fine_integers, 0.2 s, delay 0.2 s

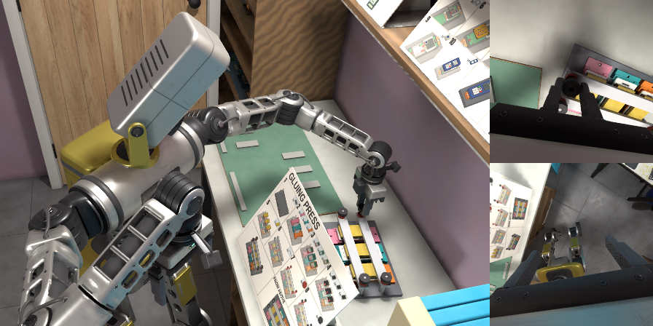R 307 -150 419, 0 0 -100, 0 -100 0, 110. L 392 552 89, 0 0 -100, 78 -63 0, 29. Base. Camera 710 -574 1211, -42 62 -66, 80 60 5
30706,-14952,41877,-31416,1,2,11000,39159,55210,8944,28354,13525,-10,2881,0,0,0

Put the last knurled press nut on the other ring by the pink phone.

30702,-14956,41877,-31416,0,1,11000,39174,55206,8669,28354,13523,-5,1835,-2,2,0
